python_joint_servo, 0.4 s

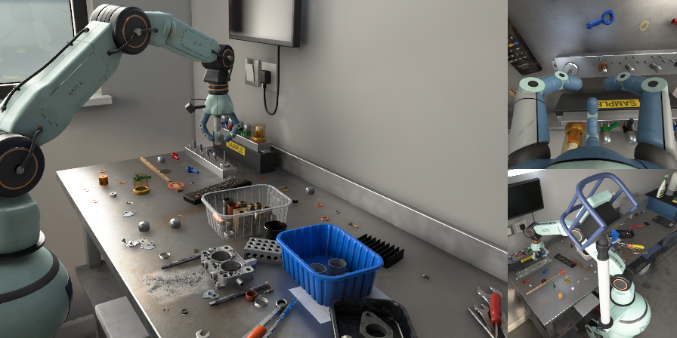R joints -23 38 64 -4 68 -33, 557 240 88, 1 1 -100, 54 84 1, 33, tips 0 -25 133, 21 13 133, -20 12 133. Torso joints 237. Base. Camera -69 -972 488, 49 80 -34, 85 -52 1
arm.servo_j([-0.404, 0.663, 1.126, -0.068, 1.190, -0.579])
arm.gripper.move(0.033)
arm.move_thumb(0.000, -0.025, 0.133)
arm.move_index(0.021, 0.013, 0.133)
arm.move_middle(-0.020, 0.012, 0.133)
torso.move(0.237)
base.move(0.000, 0.000, 0.000)

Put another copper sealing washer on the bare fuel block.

arm.servo_j([-0.246, 0.619, 1.133, -0.042, 1.219, -0.631])
arm.move_index(0.021, 0.013, 0.132)
arm.move_middle(-0.021, 0.012, 0.133)
